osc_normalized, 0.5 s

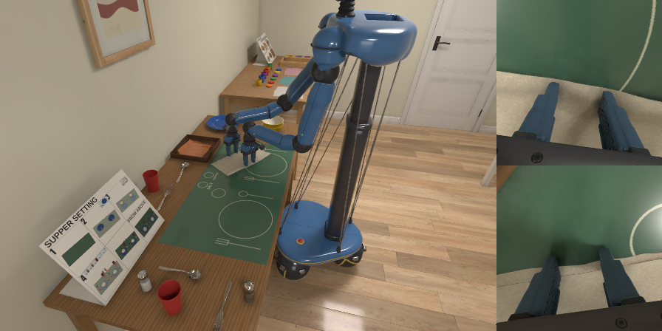R 566 -3 774, 2 -1 -100, -54 -84 0, 46. L 436 76 775, 0 0 -100, 55 84 0, 46. Base. Camera 70 1452 1719, 22 -80 -56, -97 -26 -1

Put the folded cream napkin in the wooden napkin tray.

[0.000, 0.001, -0.009, 0.000, 0.000, 0.000, 0.04, -0.003, 0.001, -0.021, -0.005, -0.004, 0.004, 0.02, 0.000, 0.000, 0.000]
